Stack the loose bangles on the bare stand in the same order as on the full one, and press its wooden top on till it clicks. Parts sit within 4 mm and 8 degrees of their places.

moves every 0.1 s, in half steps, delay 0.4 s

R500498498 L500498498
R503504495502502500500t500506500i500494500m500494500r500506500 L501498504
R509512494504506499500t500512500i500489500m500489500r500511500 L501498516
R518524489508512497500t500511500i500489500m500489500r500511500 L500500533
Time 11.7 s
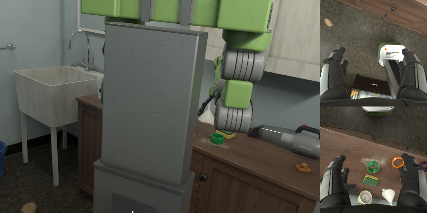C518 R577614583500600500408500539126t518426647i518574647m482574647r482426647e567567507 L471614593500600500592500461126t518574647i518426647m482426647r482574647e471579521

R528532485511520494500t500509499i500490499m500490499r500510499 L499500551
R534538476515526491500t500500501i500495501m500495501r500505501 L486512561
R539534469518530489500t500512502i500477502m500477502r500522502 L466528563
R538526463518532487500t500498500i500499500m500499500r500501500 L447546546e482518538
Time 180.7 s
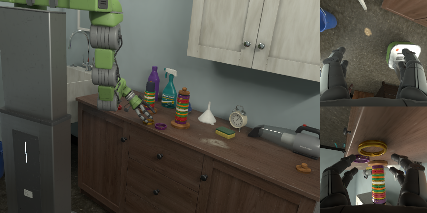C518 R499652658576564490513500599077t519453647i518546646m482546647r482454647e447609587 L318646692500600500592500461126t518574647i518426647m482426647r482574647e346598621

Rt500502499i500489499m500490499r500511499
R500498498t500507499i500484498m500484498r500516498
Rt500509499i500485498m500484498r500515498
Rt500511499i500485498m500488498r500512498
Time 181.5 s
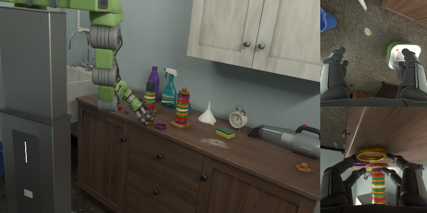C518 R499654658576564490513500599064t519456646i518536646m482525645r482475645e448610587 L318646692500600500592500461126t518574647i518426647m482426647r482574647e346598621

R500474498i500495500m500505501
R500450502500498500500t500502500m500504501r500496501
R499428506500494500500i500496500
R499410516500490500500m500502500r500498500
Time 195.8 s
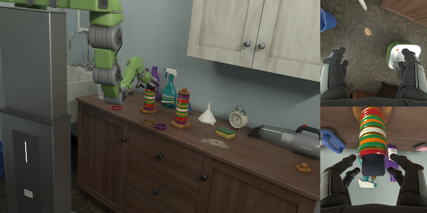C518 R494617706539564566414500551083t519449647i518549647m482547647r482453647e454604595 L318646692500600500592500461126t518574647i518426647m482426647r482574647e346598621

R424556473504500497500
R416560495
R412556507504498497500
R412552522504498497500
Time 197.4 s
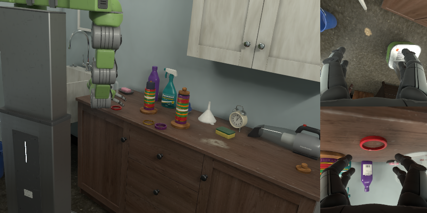C518 R441647710541557571414500550100t519442647i518558647m482558647r482442647e437608590 L318646692500600500592500461126t518574647i518426647m482426647r482574647e346598621

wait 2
R504512501502502500500t500506500i500495500m500495500r500505500
R507524505t500511500i500489500m500489500r500511500
R505534507t500511500i500489500m500488500r500512500
R503532508500500500500t500508500i500489500m500488500r500512500
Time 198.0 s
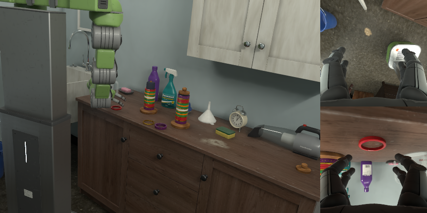C518 R441647710541557571413500550100t519442647i518558647m482558647r482442647e437608591 L318646692500600500592500461126t518574647i518426647m482426647r482574647e346598621

R504530501i500490500m500490500r500505500
R502520500t500503500i500495500m500495500r500505500
R501514496t500505499i500495500m500496500r500505500
Rt500498500i500497500m500497500r500503500
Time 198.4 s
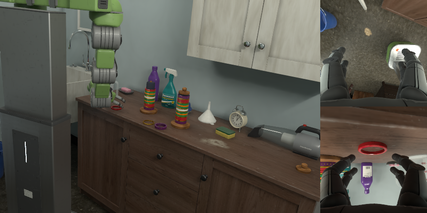C518 R442652711542557571414500551079t519453647i518548647m482547647r482453647e437607593 L318646692500600500592500461126t518574647i518426647m482426647r482574647e346598621

Rt500503499i500490499m500490499r500509499
Rt500508499i500483498m500486498r500515498
Rt501510499i500481498m500486498r500515498
Rt501511499i500481498m500487498r500513498
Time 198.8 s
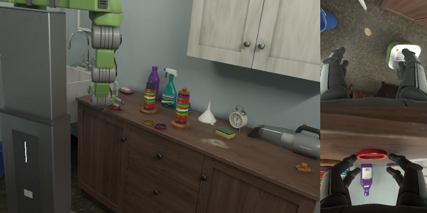C518 R442654712542556571414499551072t518455647i518543647m482541647r482458647e437607594 L318646691500600500592500461126t518574647i518426647m482426647r482574647e346598621

Rt501504500i500492500m500500501r500499501
Rt501502501i500496501m500507502r500492502
R505510493
R505502493
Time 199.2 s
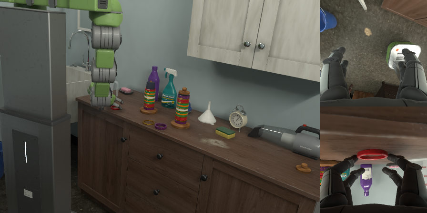C518 R442654712541556572414499551065t518457646i518539646m482528645r482472645e437607594 L318646692500600500592500461126t518574647i518426647m482426647r482574647e346598621

R505488493
R507462495
R510434498r500499500
R520412497
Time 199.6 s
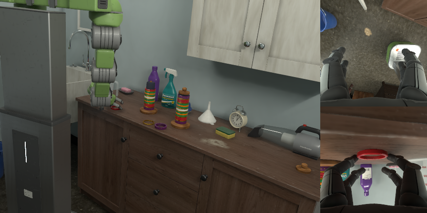C518 R442654712541556572414499550065t518457647i518538647m482529646r482469646e437607594 L318646692500600500592500461126t518574647i518426647m482426647r482574647e346598621

R532402494
R542398495
R548400496
R554402495
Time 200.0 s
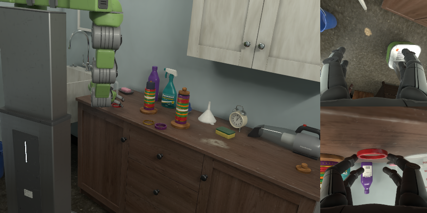C518 R443648712541557571414500551066t519457647i518538647m482531647r482467647e437607593 L318646692500600500592500461126t518574647i518426647m482426647r482574647e346598621

R558404496
R564410495
R568412494
R574418493
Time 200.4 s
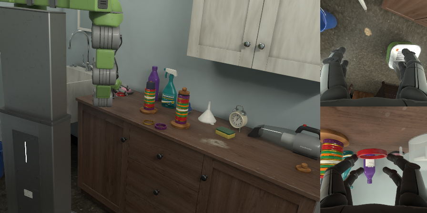C518 R452625711541557571414500551066t519457647i518538647m482531647r482467647e441606593 L318646692500600500592500461126t518574647i518426647m482426647r482574647e346598621

R582424494
R592440494
R597456495
R594484494
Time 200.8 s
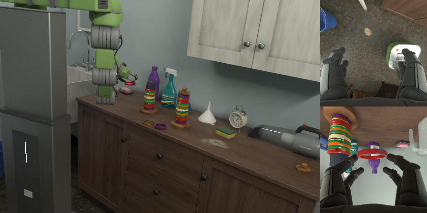C518 R464609710541557571414500551066t519457647i518538647m482531647r482467647e443604595 L318646692500600500592500461126t518574647i518426647m482426647r482574647e346598621

R584506495
R560518495
R534516496
R513510496
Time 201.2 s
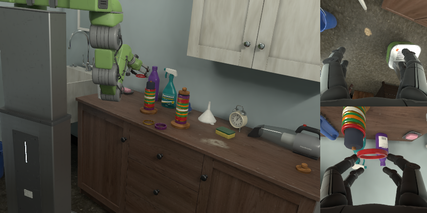C518 R484595709541557571414500551066t519457647i518538647m482531647r482467647e452600600 L318646692500600500592500461126t518574647i518426647m482426647r482574647e346598621

R504502497
hold
hold
hold
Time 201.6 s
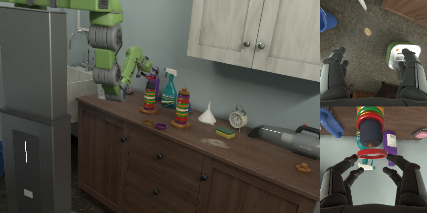C518 R495598709542557571414500551066t519457647i518538647m482531647r482467647e455600599 L318646692500600500592500461126t518574647i518426647m482426647r482574647e346598621

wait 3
R502510498502500500500
R502522498504500499500
R501534496
R499538496
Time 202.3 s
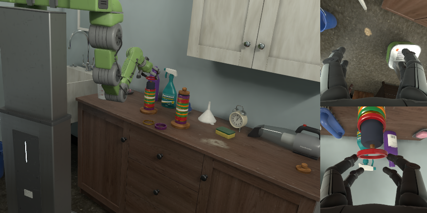C518 R496599709542557571414500551066t519457647i518538647m482531647r482467647e455601599 L318646692500600500592500461126t518574647i518426647m482426647r482574647e346598621

R499546496
R500548498
R502540498
R502528498
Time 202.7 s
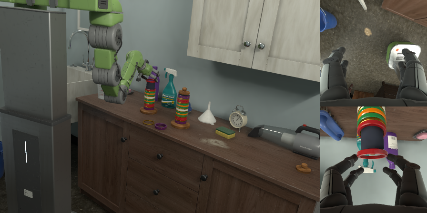C518 R496604709542556572414499551066t519457647i518538647m482531647r482467647e454602597 L318646692500600500592500461126t518574647i518426647m482426647r482574647e346598621

R501514496
hold
hold
hold
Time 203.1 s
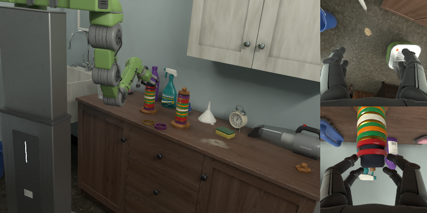C518 R496613709542556572414499551066t519457647i518538647m482531647r482467647e454605593 L318646692500600500592500461126t518574647i518426647m482426647r482574647e346598621

Rt500501500i500497500m500503501r500498501
Rt500496501i500507502m500513503r500488503
Rt500481502i500522502m500525503r500476503
Rt500473500i500527500m500536499r500466499
R500500498i500527498m500527498r500474498
Ri500517497m500519497r500482497
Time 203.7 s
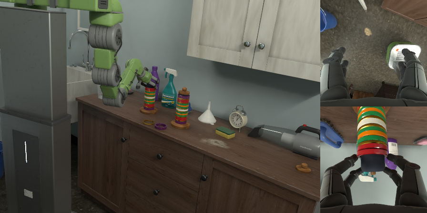C518 R496614709542556572414499551066t519456647i518538647m482532647r482466647e453605593 L318646692500600500592500461126t518574647i518426647m482426647r482574647e346598621

Rt500494499m500509498
R502498498i500504499
Rt500496499
Ri500501500
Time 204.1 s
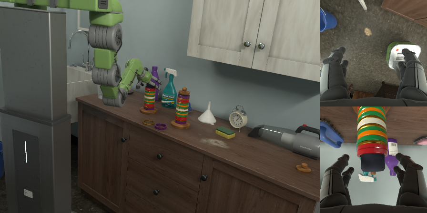C518 R496614709542556572414499551117t519431648i518565649m482565649r482435649e453605593 L318646692500600500592500461126t518574647i518426647m482426647r482574647e346598621

R497496492t500507500i500494500m500495500r500505500
R493494483500498500500t500513500i500488500m500489500r500510500
R488484466494494503500t500512500i500489500m500489500r500511500
R484470446487486506500t500509499i500489499m500490499r500510499
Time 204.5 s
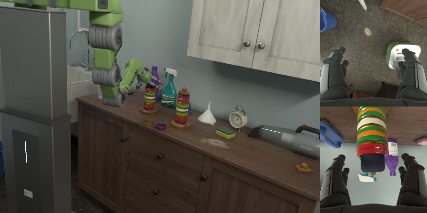C518 R496614709542556572414499551126t519425647i518574647m482574647r482427647e453605593 L318646692500600500592500461126t518574647i518426647m482426647r482574647e346598621

R484456434481480509500t500506499i500489499m500490499r500510499
R489452429476478512500t500506500i500489500m500489500r500510500e516490501
R498456429473476511500t500506500i500488500m500488500r500511500e522486512
R506468430471476511500t500507500i500489498m500488498r500512498
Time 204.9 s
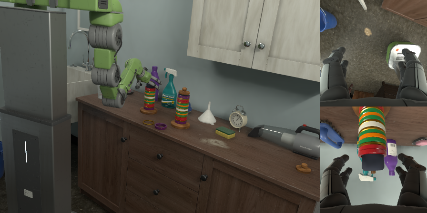C518 R494613706540557571413500549111t519436647i518564647m482564647r482436647e453606591 L318646692500600500592500461126t518574647i518426647m482426647r482574647e346598621

R512484431471474509500t500508500i500495500m500495500r500506499
R518498430471474509500t500508500i500496498m500495498r500505498
R523510433471474507500t500508498i500498499
R522522439470476505500t500499500i500493499m500493499r500506499
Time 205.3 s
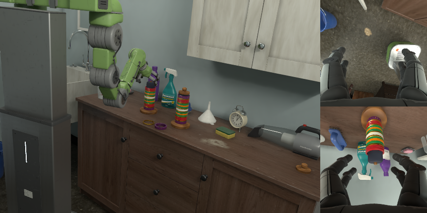C518 R491605692526570567407500536091t519444647i518551647m482551647r482448647e456604589 L318646692500600500592500461126t518574647i518426647m482426647r482574647e346598621

R519536446470474503500t500502501i500490499m500490499r500510499
R516550454470474503500t500502500i500501500m500501500r500499500
R512560463472474501500t500506500i500500501m500499500r500501500
R509566468473474499500t500508499i500496500m500497500r500504500
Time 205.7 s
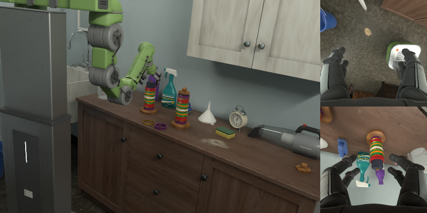C518 R494604678510583555402500519073t519454646i518543645m482543645r482457645e461600590 L318646692500600500592500461126t518574647i518426647m482426647r482574647e346598621

R507568472473474499500t500501499i500503500m500503500r500497500
R504572475473474497500
R502578477475474494500
R500584478475474494500m500503500
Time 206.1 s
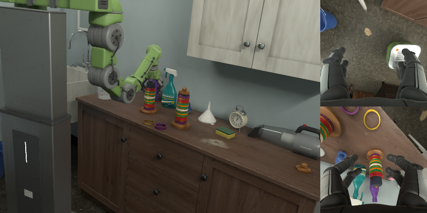C518 R497614668500593537400500500067t519457646i518540645m482539645r482460644e463598589 L318646692500600500592500461126t518574647i518426647m482426647r482574647e346598621

R500586480477474494500
R499584482479476494500
R498570486483482493500
R498548490489488494500
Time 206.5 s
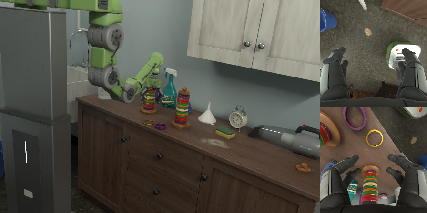C518 R498630662496598519402500481067t519458645i518541645m482541645r482458645e463598589 L318646692500600500592500461126t518574647i518426647m482426647r482574647e346598621

R499524494
R499510494
hold
R500498498500500500500
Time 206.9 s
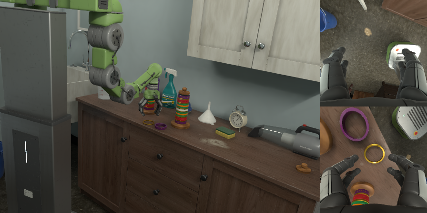C518 R498647658498600502406499465068t519458645i518542645m482542645r482458644e463600590 L318646692500600500592500461126t518574647i518426647m482426647r482574647e346598621

hold
hold
hold
hold
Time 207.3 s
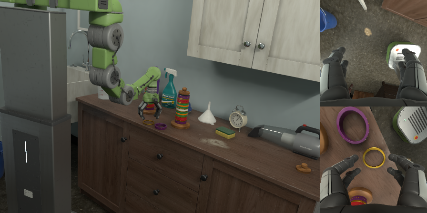C518 R497651657500600500407500463068t519458645i518542645m482542645r482458644e462600590 L318646692500600500592500461126t518574647i518426647m482426647r482574647e346598621

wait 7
R500506500
R498514500
R498526498
R498534498
R498530498
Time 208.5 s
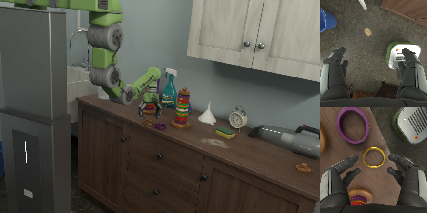C518 R497650658500600500407500463068t519458645i518542645m482542645r482458644e462600590 L318646692500600500592500461126t518574647i518426647m482426647r482574647e346598621

R500520498
R500510498
hold
hold
